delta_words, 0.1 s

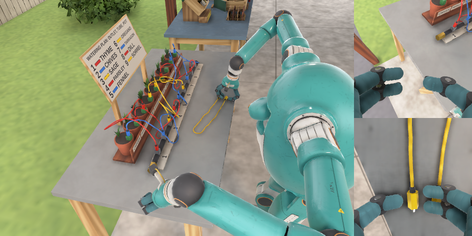R 191 925 1227, -19 98 9, -89 -21 41, 26, tips 0 -22 129, 12 21 131, -12 21 130. L -118 681 466, -43 76 49, 76 0 65, 26, tips 0 22 130, 12 -21 131, -12 -21 131. Base. Camera 933, -5 65 76, 100 8 0

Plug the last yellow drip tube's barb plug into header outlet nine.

R down 5 away 1 tipaway 0 open 1t500500500i500500500m500501500 L right 0t500501500i500499500m500500500 B500500500
